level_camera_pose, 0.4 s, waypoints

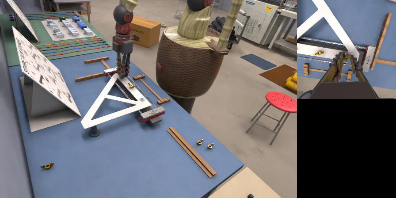R -80 507 828, 0 100 0, -72 0 70, 26. Base. Camera 605, 7 63 78, 99 -11 0
R480627457500600500428500570026 B500500500

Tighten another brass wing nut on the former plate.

R480629457499600501464499593008
